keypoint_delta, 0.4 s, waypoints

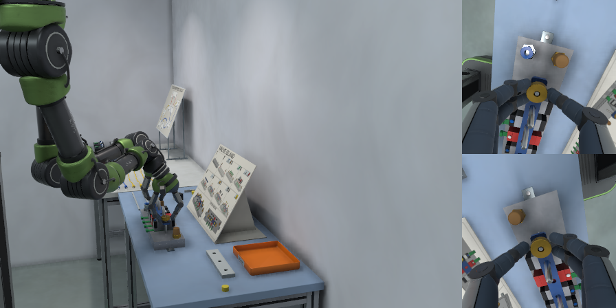R -223 561 1622, -1 100 -1, -100 -1 -9, 30, tips 0 -23 145, 12 23 146, -12 26 147. L -288 561 1836, -1 100 0, 90 1 43, 21, tips 0 19 144, 12 -19 146, -12 -20 145. Base. Camera 1453, 0 21 98, 100 0 0

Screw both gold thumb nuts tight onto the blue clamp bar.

R499499501481501543518501462t500497500i500502501m500499499 L500500498486501473514501528t500486495i500513496m500512497 B500500500
